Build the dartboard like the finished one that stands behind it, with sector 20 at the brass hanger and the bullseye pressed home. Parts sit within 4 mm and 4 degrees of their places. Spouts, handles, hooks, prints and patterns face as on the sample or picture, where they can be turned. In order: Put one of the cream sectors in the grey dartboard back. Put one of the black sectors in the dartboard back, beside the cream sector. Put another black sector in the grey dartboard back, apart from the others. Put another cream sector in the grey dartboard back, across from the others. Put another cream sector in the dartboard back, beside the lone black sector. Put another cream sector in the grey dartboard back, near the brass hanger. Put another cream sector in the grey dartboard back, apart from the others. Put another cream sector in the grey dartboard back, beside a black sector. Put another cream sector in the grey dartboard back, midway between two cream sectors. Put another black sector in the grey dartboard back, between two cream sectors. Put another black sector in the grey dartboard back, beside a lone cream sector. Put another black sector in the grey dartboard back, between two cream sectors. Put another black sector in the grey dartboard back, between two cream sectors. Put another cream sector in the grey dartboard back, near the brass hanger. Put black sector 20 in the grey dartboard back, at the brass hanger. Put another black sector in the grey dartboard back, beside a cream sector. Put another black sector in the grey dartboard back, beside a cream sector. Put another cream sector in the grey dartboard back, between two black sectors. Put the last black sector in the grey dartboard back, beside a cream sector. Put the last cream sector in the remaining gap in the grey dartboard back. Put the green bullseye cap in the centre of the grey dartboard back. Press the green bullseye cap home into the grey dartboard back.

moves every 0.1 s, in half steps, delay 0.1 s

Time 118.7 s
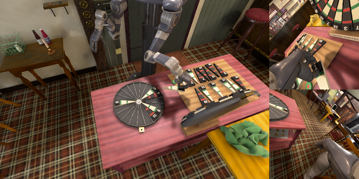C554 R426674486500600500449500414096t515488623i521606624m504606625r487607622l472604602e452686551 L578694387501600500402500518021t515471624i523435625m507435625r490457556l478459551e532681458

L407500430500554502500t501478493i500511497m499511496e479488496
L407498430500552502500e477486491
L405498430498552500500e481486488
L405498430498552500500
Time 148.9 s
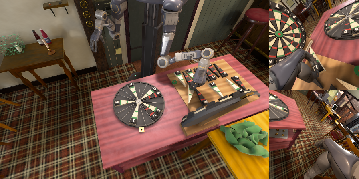C554 R426674486500600500449500414096t515488623i521606624m504606625r487607622l472604602e451686551 L599695392500600500543500590021t515472624i523437626m507436625r490458556l478458551e557682445

L450500486500536502500
L450498486500536502500
L448498486500536500500
L448498484500536500500e515504508
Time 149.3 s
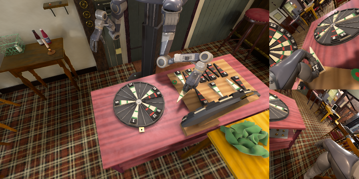C554 R426674486500600500449500414096t515488623i521606624m504606625r487607622l472604602e451686551 L588695388500600500566500575021t515472624i523437626m507436625r490458556l478458551e556681444

L450498484498536500500e534510518
L450500488500536502500e538508516
L450498488500536502500e533504508
L450500486500536500500e528500501
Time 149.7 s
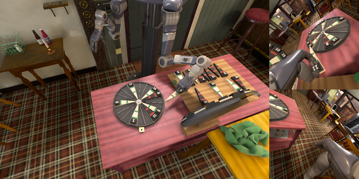C554 R426674486500600500449500414096t515488623i521606624m504606625r487607622l472604602e452686551 L577695385500600500583500556021t515472624i523437626m507436625r490458556l478458551e562683447

L448500484498536500500e523496493
L448500484498536500500e517492488
L452504485500534500500e508490485
L456512489500530498500
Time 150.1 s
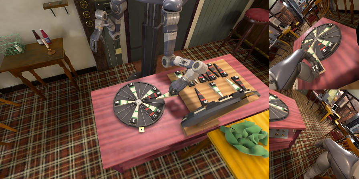C554 R426674486500600500449500414096t515488623i521606624m504606625r487607622l472604602e452686551 L566695382501600500595499530021t515472624i523437626m507436625r490458556l478458551e567682446

L465516490500526496500
L473518493500520496500
L479516496500514498500
L488512497500508498500
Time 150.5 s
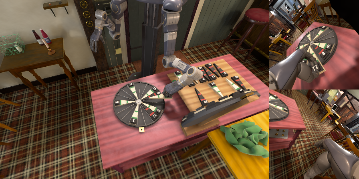C554 R426674486500600500449500414096t515488623i521606624m504606625r487607622l472604602e452686551 L557699379503600500599497510021t515472624i523437626m507436625r490458556l478458551e566680443

L494508499500504498500
hold
L500500502
hold
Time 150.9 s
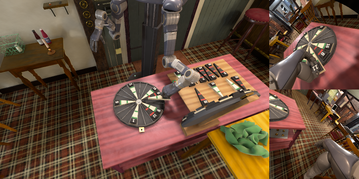C554 R426674486500600500449500414096t515488623i521606624m504606625r487607622l472604602e452686551 L555701378504600500600496506021t515472624i523437626m507436625r490458556l478458551e566680443

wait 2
L498506500502500500500
L498512498504498498500
L498516498
L494518501
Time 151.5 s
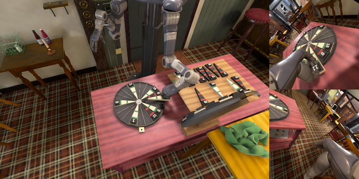C554 R426674486500600500449500414096t515488623i521606624m504606625r487607622l472604602e452686551 L555703378505600502600494507021t515472624i523437626m507436625r490458556l478458551e566680443

L488518501
L480512500
L474506501
L470502499
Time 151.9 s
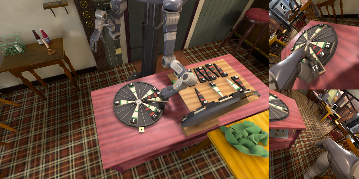C554 R426674486500600500449500414096t515488623i521606624m504606625r487607622l472604602e452686551 L552706378506600502600494507021t515472624i523437626m507436625r490458556l478458551e564681444

L470500499
L472500499
L478500501
L484500502500500502500
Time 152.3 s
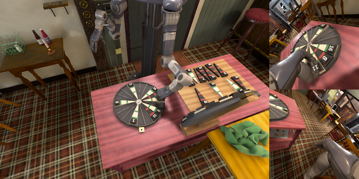C554 R426674486500600500449500414096t515488623i521606624m504606625r487607622l472604602e452686551 L545707377506600502600494507021t515472624i523437626m507436625r490458556l478458551e563681444

L494502501498500504500
L500504502499500506500
L502506502499500508500
L504508502499500508500
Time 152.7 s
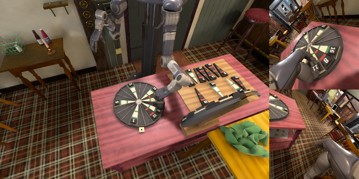C554 R426674486500600500449500414096t515488623i521606624m504606625r487607622l472604602e452686551 L544708377502600502600498507021t515472624i523437626m507437625r490458556l478458551e563682445

L504506502
L502504502500500502500
hold
hold
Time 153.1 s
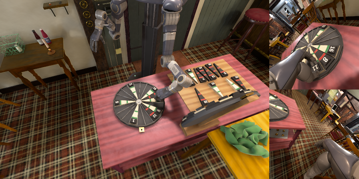C554 R426674486500600500449500414096t515488623i521606624m504606625r487607622l472604602e452686551 L544709377499600501600501507021t515472624i523437626m507437625r490458556l478458551e563682445

Lt502483495i499509497m499507498r500499500
L500498502t501494499i500503499m500502499
L500496502t500501500i500499500m500499500r500501500
L500496502t500502500i500498500m500498500r500501500
L500492502t500503500i499497500m500497500
L500484502t500504500i500496500m500496500
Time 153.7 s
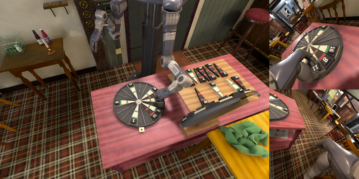C554 R426674486500600500449500414096t515488623i521606624m504606625r487607622l472604602e452686551 L544709377499600501600501507024t515474624i524435626m507435625r490458556l478458551e563682445

L500476502t500507500i500491500m500492500r500500503l501502502
L500470502t500505500r500501504l501503503
L500458502r500501508l500502506
L500450502498500498500r500501506
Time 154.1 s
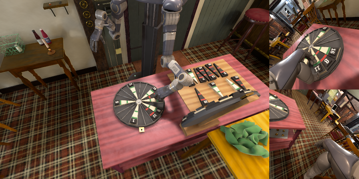C554 R426674486500600500449500414096t515488623i521606624m504606625r487607622l472604602e452686551 L544704377499600501600501507038t515480624i523427626m507427625r490459559l479460553e563681444

L502458502l500500503
L502470502r500500502l501500502
L500484502l501500502
L500494502r500500501
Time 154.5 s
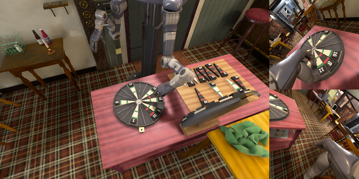C554 R426674486500600500449500414096t515488623i521606624m504606625r487607622l472604602e452686551 L544695377500600500600500507040t515481624i523425626m506426625r490460565l478461558e563679441

Lr500500501
hold
hold
B498502500
L500498502 B493507500
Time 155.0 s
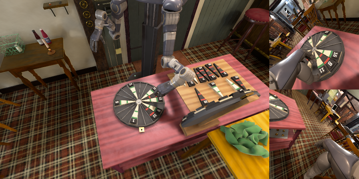C554 R426674486500600500449500414096t515488623i521606624m504606625r487607622l472604602e452686551 L544695377500600500600500507040t515481624i523425626m506426625r490460566l479461559e563679441

B485513500
B478520500
B471527501
B465533501
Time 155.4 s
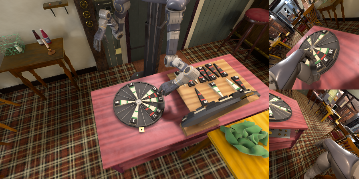C554 R438674490500600500449500414096t515488623i521606624m504606625r487607622l472604602e465686555 L556694381500600500600500507040t515481624i523425626m506426625r490460566l479461559e575679445

B459537501
B456540501
L502500502498500500500 B454543501
B452544501
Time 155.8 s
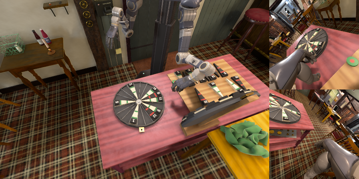C554 R461674496500600500449500414096t515488623i521606624m504606625r487607622l472604602e483686560 L579695388500600500600500507040t515481624i523425626m506426625r490460566l479461559e594679450

B452544501
L500498502 B453543501
B456541501
B459538501
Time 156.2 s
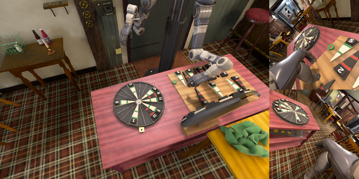C554 R492674505500600500449500414096t515488623i521606624m504606625r487607622l472604602e517686570 L611695397500600500600500508040t515481624i523425626m506426625r490460566l479461559e628679461

B464534501
B469529501
B476522501
B483516500
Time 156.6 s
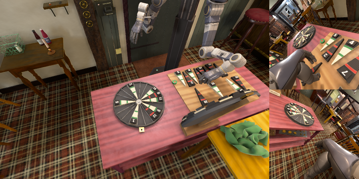C554 R511674510499600500450500414096t515488623i521606624m504606625r487607622l472604602e535685575 L630695402500600500600500508040t515481624i523425626m506426625r490460566l479461559e647679466

B490509500
hold
hold
L504500500 B500500500
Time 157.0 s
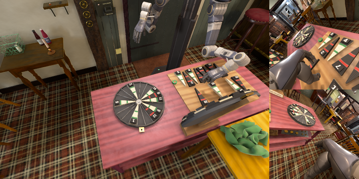C554 R514674511500600500450500414096t515488623i521606624m504606625r487607622l472604602e539686576 L632695403500600500600500508040t515481624i523425626m506426625r490460566l479461559e650679467

L516498500500498500500
L534498498500496500500
L546498495500494500500
L559498491500490500500
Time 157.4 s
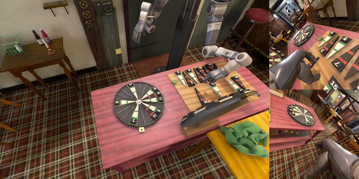C554 R514674511500600500450500414096t515488623i521606624m504606625r487607622l472604602e539686576 L638695403500600500599500510040t515481624i523425626m506426625r490460566l479461559e652679467

L573498487500488500500
L587500486500488500500
L599500484500486500500
L605498486500484500500
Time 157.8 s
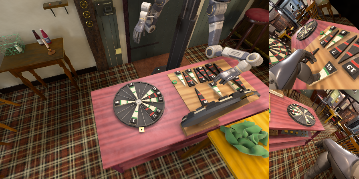C554 R514674511500600500450500414096t515488623i521606624m504606625r487607622l472604602e539686576 L658695399500600500598500521040t515481624i523425626m506426625r490460566l479461559e660676463

L605498486500484500500
L603502484500486498500
L601506482500486498500
L591512485498486498500
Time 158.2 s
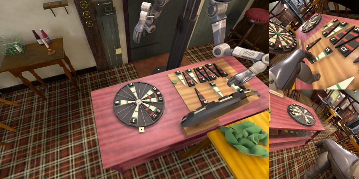C554 R514674511500600500450500414096t515488623i521606624m504606625r487607622l472604602e539686576 L681696394499600501595500532040t515481624i523425626m506426625r490460566l479461559e670669459

L579520489498488498500
L564526493500490498500
L546526495500492500500
L530524497
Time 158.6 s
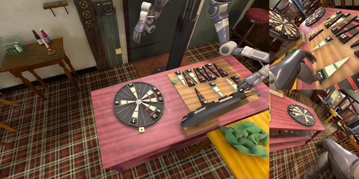C554 R514674511500600500450500414096t515488623i521606624m504606625r487607622l472604602e539686576 L695701392500600501592500539040t515481624i523425626m506426625r490460566l479461559e676665458

L518518498498498498500
L508508501
L502502502
hold
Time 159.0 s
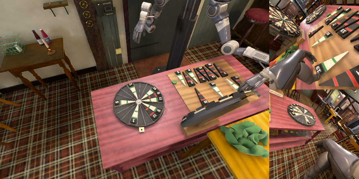C554 R514674511500600500450500414096t515488623i521606624m504606625r487607622l472604602e539686576 L698704391500600500591500540040t515481624i523425626m506426625r490460566l479461559e679664457

hold
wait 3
L498496504
hold
L498498502
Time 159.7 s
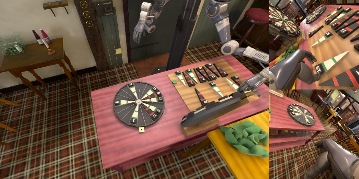C554 R514674511500600500450500414096t515488623i521606624m504606625r487607622l472604602e539686576 L698704391500600500591500540040t515481624i523425626m506426625r490460566l479461559e679664457

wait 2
L502504502
L504512504
L504518504500498500500
L500520502
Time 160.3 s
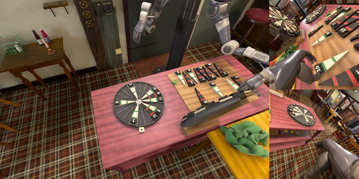C554 R514674511500600500450500414096t515488623i521606624m504606625r487607622l472604602e539686576 L699706391500600500591500541040t515481624i523425626m506426625r490460566l479461559e679664458

L500516502500500500500
L500510502
L498504502
L498502502
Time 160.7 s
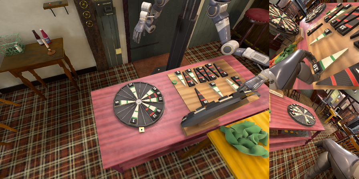C554 R514674511500600500450500414096t515488623i521606624m504606625r487607622l472604602e539686576 L699710391500600500591500541040t515481624i523425626m506426625r490460566l479461559e679664458

hold
hold
hold
Lt500495500i500506500m500505500
hold
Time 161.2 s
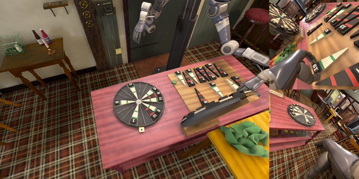C554 R514674511500600500450500414096t515488623i521606624m504606625r487607622l472604602e539686576 L699710391500600500591500541039t515480624i523426626m506427625r490460566l479461559e679664458

Li500506500m500505500
Lt500496500i500506500m500505500
Li500506500m500505500
Lt500501500i500502499m500502500
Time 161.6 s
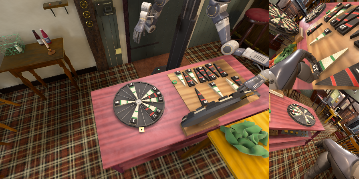C554 R514674511500600500450500414096t515488623i521606624m504606625r487607622l472604602e539686576 L699710391500600500591500541029t515477625i524433626m507433626r490460566l479461559e679664458

Lt500492498i500505498m500503498r500500499
Lt501482495i499508497m499506497r500500497l500500498
Lt502475493i499511497m499509496l501500497
Lr500500497
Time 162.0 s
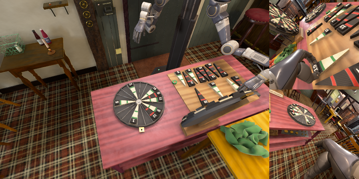C554 R514674511500600500450500414096t515488623i521606624m504606625r487607622l472604602e539686576 L699710391500600500591500541027t515476624i524434625m506433625r490460564l479461558e679664458

L500494502i498512497m500510497r500500497l501499497
L500488502r500500497
L500480502r500500497l500500498
L498472502r500500497l500500498
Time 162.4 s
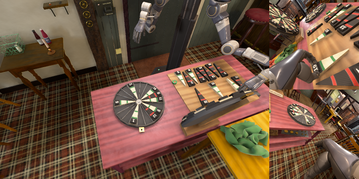C554 R514674511500600500450500414096t515488623i521606624m504606625r487607622l472604602e539686576 L699708391500600500591500541026t515475624i523434626m506434625r490460561l479460555e679664458

L496470502
L494472501500498500500m499510496r500499497l500499498
L490474501500492500500
L484476498500488500500
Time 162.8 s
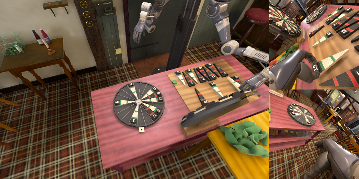C554 R514674511500600500450500414096t515488623i521606624m504606625r487607622l472604602e539686576 L698703391500600500591500542026t515475624i523434626m506434625r490459558l479460553e679664457

L475478497500484500500t503478493r500499499l500499499
L467480496500478500500
L461482494500472500500
L455484493500468500500r499499499
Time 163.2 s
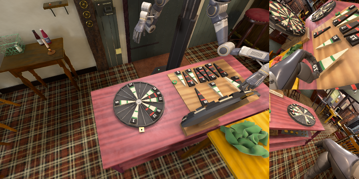C554 R514674511500600500450500414096t515488623i521606624m504606625r487607622l472604602e539686576 L691698390500600500582500558026t515475624i523434626m506434625r490458557l478459551e672669459

L455486493500468502500
L459488495500472502500
L467490496500476500500
L474490499500482500500
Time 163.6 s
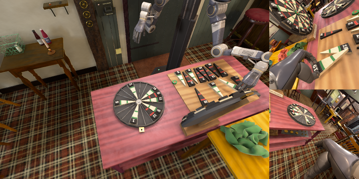C554 R514674511500600500450500414096t515488623i521606624m504606625r487607622l472604602e539686576 L683696388500600500568500573026t515475624i523434626m506434625r490458556l478459551e666673462

L482492500500488500500
L488496501500492500500
L494496501500494500500
hold
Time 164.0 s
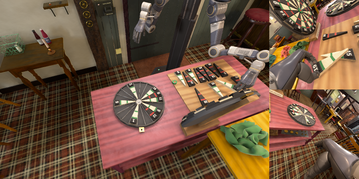C554 R514674511500600500450500414096t515488623i521606624m504606625r487607622l472604602e539686576 L679695388500600501561500579026t515475624i523434626m506434625r490458556l478459551e662676464

L498498502
hold
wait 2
B502498500
B509492500
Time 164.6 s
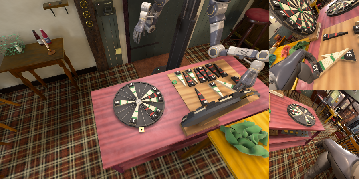C554 R514674511500600500450500414096t515488623i521606624m504606625r487607622l472604602e538686576 L679695388500600501561500579026t515475624i523434626m506434625r490458556l478459551e661676464

B519483500
B528474500
B535468499
B541463499
